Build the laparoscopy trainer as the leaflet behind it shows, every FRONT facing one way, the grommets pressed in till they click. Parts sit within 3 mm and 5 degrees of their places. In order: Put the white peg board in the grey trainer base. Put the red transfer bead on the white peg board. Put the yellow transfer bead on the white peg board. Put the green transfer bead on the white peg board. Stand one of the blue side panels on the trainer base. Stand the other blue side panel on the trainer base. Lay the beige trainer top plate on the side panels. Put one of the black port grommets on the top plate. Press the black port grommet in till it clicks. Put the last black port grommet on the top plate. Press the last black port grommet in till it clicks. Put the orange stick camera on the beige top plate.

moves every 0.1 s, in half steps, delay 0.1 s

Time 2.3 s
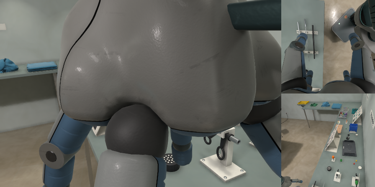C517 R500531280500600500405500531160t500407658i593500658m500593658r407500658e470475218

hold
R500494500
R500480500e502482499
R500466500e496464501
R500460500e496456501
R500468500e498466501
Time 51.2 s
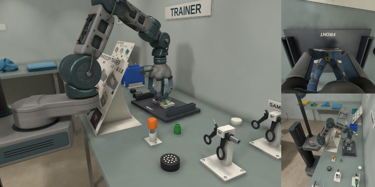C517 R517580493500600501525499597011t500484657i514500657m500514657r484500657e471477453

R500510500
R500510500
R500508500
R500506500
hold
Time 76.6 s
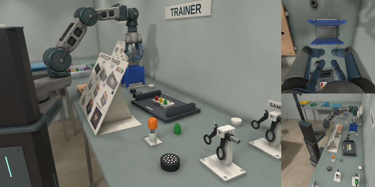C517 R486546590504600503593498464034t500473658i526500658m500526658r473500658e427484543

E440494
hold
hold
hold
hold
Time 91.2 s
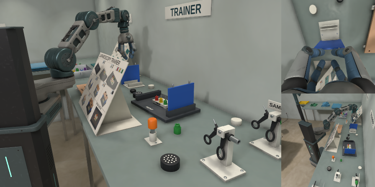C517 R472546619508599511408503540034t500473657i526500658m500527658r474500658e426490553

hold
hold
hold
hold
hold
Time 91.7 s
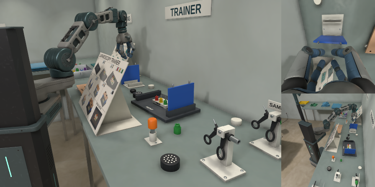C517 R471546622510599514407504536034t500473657i526500658m500527658r474500658e425489553

R504508493496500504500
R508520486493500507500
R514530480492500506500
R514534477492500506500
R513542479490500507500
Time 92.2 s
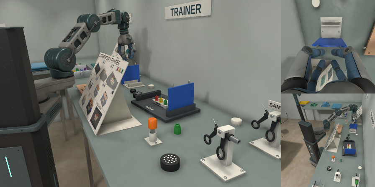C517 R473551618506599509406502535034t500473657i526500658m500527658r474500658e429493554

R514550483489502509500
R508550491489500509500
R501542499492500506500
R499534501
R500526500
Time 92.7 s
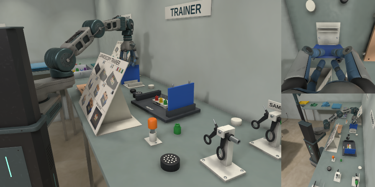C517 R475562615500600501407499536034t500473657i526500658m500527658r474500658e433500557

R500514500
R500504500
hold
hold
Rt500505500i494500500m500495500r505500500
hold
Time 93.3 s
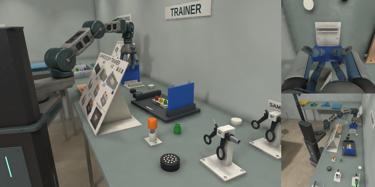C517 R475565615500600501407499536034t500473657i526500658m500526658r474500658e433500557

Rt500505500i494500500m500495500r505500500
Rt500505500i494500500m500495500r505500500
Rt500505500i494500500m500495500r505500500
Rt500505500i494500500m500495500r505500500
Rt500505500i494500500m500494500r506500500
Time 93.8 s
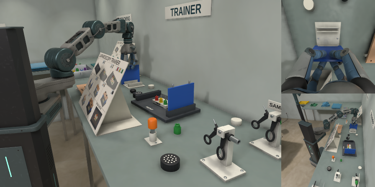C517 R475565615500600501407499536018t500482658i517500658m500519658r481500658e433500557

Rt500501500i497500499m500498499r502500499
Rt500509495i484500491m500485492r515500492
Rt500518489i472500481m500472482r528500482
Rt500523484i464500473m500465474r535500474
Rt500521486m500466475r534500475
